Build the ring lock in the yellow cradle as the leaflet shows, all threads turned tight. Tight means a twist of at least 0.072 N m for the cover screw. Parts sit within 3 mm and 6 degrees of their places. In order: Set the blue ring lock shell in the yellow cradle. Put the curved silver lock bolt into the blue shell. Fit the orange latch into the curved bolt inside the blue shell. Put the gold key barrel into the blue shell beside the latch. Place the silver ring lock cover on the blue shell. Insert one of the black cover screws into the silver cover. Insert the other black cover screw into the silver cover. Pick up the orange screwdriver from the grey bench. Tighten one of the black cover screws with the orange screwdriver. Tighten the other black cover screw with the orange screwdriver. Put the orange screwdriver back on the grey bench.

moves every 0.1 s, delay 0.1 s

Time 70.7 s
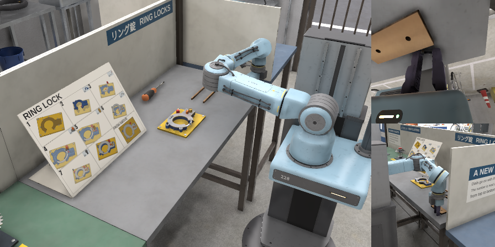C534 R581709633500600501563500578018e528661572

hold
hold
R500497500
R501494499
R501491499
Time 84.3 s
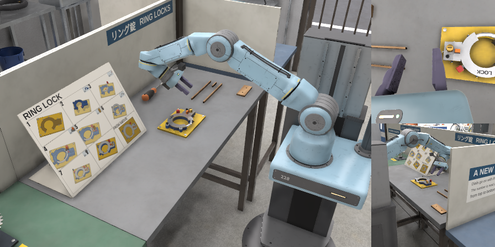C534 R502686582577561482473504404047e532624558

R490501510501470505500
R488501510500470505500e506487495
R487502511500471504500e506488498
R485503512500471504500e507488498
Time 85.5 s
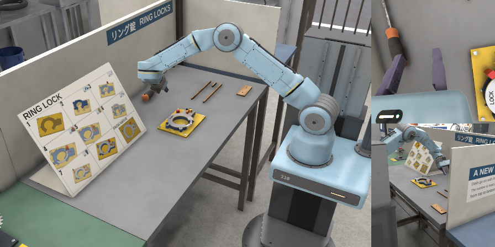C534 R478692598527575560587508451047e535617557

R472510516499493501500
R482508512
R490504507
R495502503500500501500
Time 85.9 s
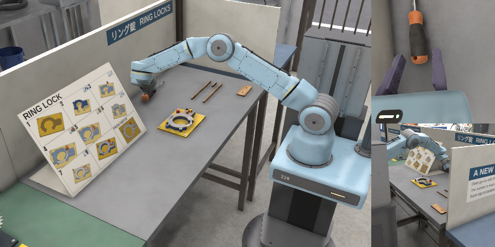C534 R463697606515577563595508468047e530627559

R498501501
hold
hold
hold
R499508505
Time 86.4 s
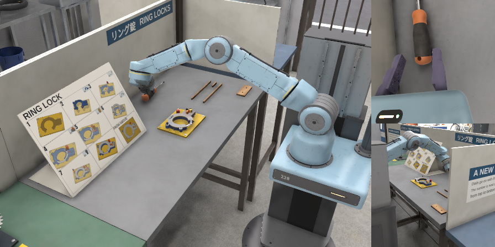C534 R462697607514577563594509468047e529629559

R497516509501501500500
R496521510
R496520507500501500500
R497518504e496518505
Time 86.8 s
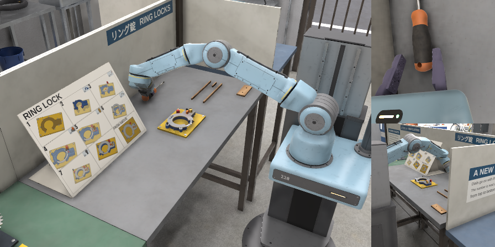C534 R461702610515576563594509468047e528634560

R498513502
R499506501
hold
hold
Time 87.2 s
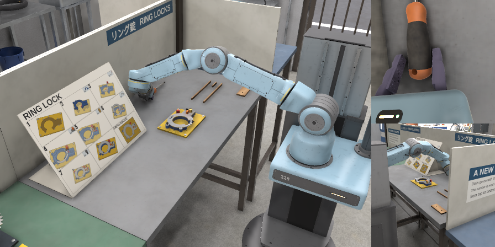C534 R460708611515576563594509467047e526640561

R500500500500500500460
R500500500500500500460
R500500500500500500460
R500500500500500500460
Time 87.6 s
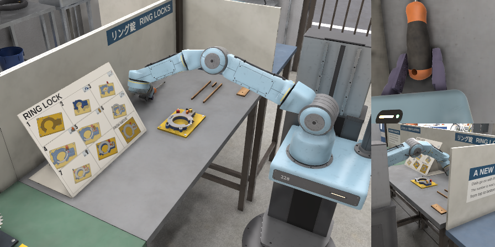C534 R460709611515576563594509467035e526640561

hold
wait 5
R501501500
Re497497493
Re495496488
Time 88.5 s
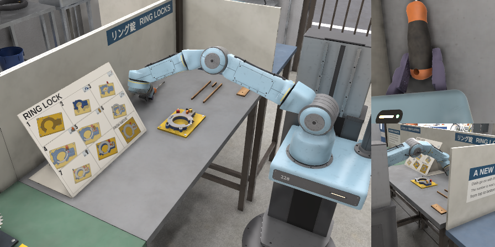C534 R460709611515576563594509467034e526640561

Re494498488
Re494499489
Re495499490
Re495499489
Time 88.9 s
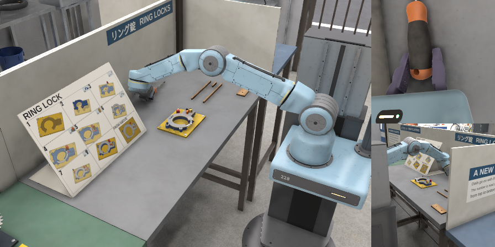C534 R460708611515576563594509467034e524638556

R500499499
R500492498
R500481495497500501500
R501469488491501503500
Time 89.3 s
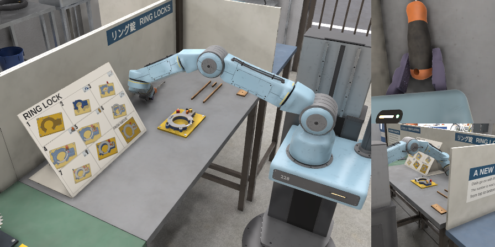C534 R460708611515576563594509467034e523637553

R504461483485502506500
R506454481479502508500
R508451482475502510500
R510453485473502510500
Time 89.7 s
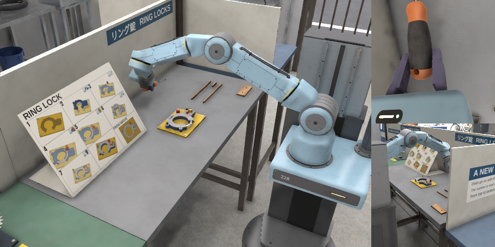C534 R461692604510589545593509463034e531624555

R512456488472502510500
R514460492471502511500
R516465495472502511500
R518469498472502511500
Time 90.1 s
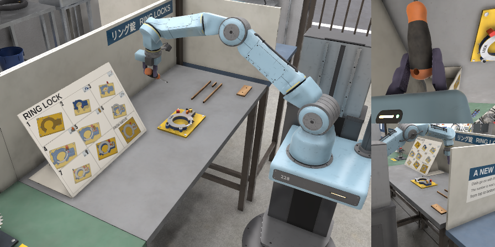C534 R466673599495600506590507457034e544613565

R520475500473502511500
R523480502473501512500
R524486502473501512500
R525493501473501511500
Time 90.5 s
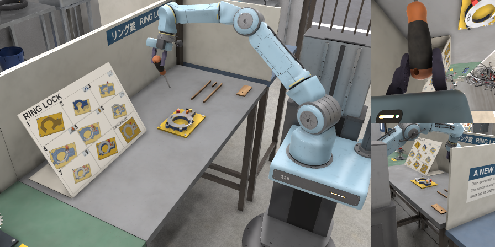C534 R475662598479592467588504453034e558610577

R524500499475500511500
R522506496480500510500
R519509493484500507500
R513510491490500504500
